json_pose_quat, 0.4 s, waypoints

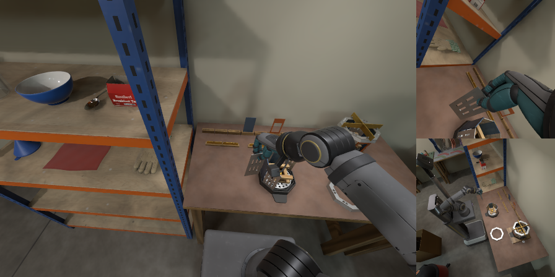R 333 39 265, 9 4 -100, 90 42 10, 0, tips 13 34 104, 18 46 105, 3 44 106. Base. Camera 18 165 668, 68 6 -73, 9 -100 0
{"arm": {"position": [0.333, 0.039, 0.265], "rotation": [0.026, 0.539, 0.841, 0.042], "gripper": 0.000, "thumb": [0.013, 0.034, 0.104], "index": [0.018, 0.046, 0.105], "middle": [0.003, 0.044, 0.106]}, "base": [0.000, 0.000, 0.000]}

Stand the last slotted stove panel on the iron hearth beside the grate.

{"arm": {"position": [0.272, -0.035, 0.292], "rotation": [0.020, 0.489, 0.871, 0.038], "thumb": [0.014, 0.042, 0.101], "index": [0.017, 0.041, 0.103], "middle": [0.004, 0.039, 0.104]}}
